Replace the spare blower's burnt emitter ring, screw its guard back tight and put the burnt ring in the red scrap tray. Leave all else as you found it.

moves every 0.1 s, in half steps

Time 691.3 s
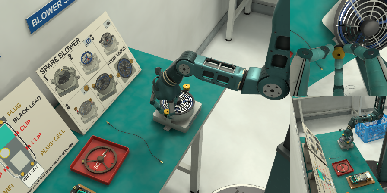C543 R501741485500600500598500480025t500480653i517510652m481511653e580681457

Rt500493500i506503500m495503500
hold
Rm498501500
Rt500499500
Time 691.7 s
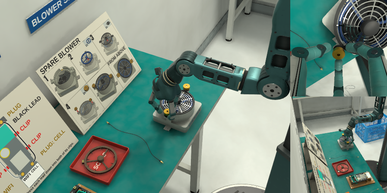C543 R501741485500600500598500480036t500473653i523513652m477513652e580681457

R500500500500488500500
R500500500500470500500
R500500500500446500500
R500500500500424500500
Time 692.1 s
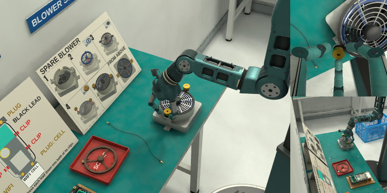C543 R502741485500600501600500502036t500473652i523513652m477513652e579681457

R500500500500412500500
R500500500500408500500
R500500500498408500500
R498500502498408500500
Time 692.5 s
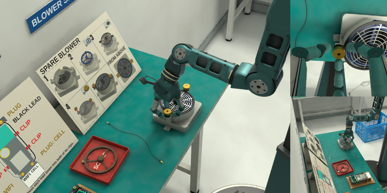C543 R502741485500600500578500563036t500473652i523513652m477513652e572681461

R498500502500408500500
R500500502500408500500
R500498500500420500500
R498498500500440498500
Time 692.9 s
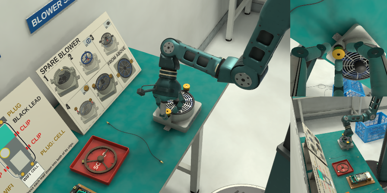C543 R502741485499600500524500597036t500473652i523513652m477513652e562680467

R500500500500462498500
hold
R500500500
hold
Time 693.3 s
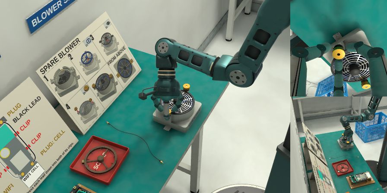C543 R502741485500600500507500600036t500473652i523513652m477513652e559679469

hold
R500500500t500505500i496498500m504498500
hold
Rt500505500i496498500
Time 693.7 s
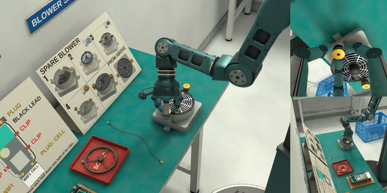C543 R501741485500600500507500600029t500478652i520512652m480511652e559679469

Rt500505500i496498500m504498500
Rt500505500i496498500m504498500
Rt500505500i496498500m504498500
Rt500499500i496497500m499500500
Rt500504498i496498498m504498498
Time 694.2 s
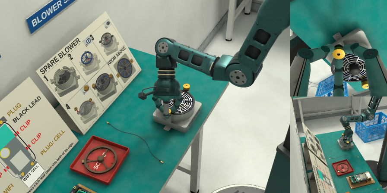C543 R501740485500600500507500600023t500481653i516509653m482510653e559679469

Rt500509496i490494495m511494495
Rt500511495i489494494m513493494
R500500500500508500500
R500500500500522500500
R502498500500538500500
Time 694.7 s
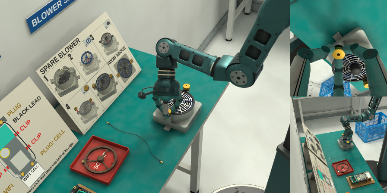C543 R501741485500600500514500599020t500482652i516509652m484509652e560679468

R502500500500554500500
R502500500500562500500
R502498500500566502500t500511495i488493493m512492493
R502500500500566502500t500512494i486492492m514491492
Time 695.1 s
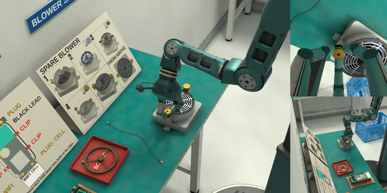C543 R502741485500600500555500584020t500482652i516509652m484509652e567681464

R502500500500566500500t500513494i484491491m516491491
R500500498500566500500
R500500498500566500500
R500500498500566500500
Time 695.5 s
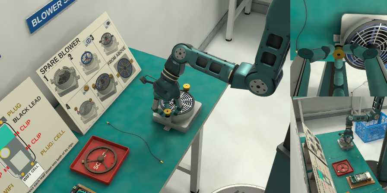C543 R501741485500600500584500554020t500482652i516509652m484509652e574681460

R500500498502564500500
R500498500502564500500
R500498500502566500500
R500498500502558502500
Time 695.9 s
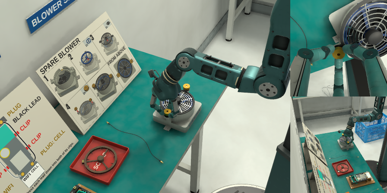C543 R501741485500600500600500502020t500482652i516509652m484509652e579681457

R500498500500544502500t500511495i487492493m513492493
R500498500500526500500t500509496i490494495m510493495
Rm510493495
R500498498500502500500m510493494
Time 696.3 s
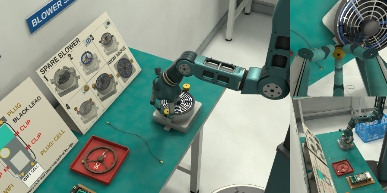C543 R501741485500600500598500481020t500482652i516509652m484509652e580681457

Rm511493494
Rm510493495
Rt500504499i495497498m505497498
Rt500499500i500500501m500500501
Ri501500500m499501500
R500500500t500499499i501501499m499501499
Rt500498499i501501499m498501499
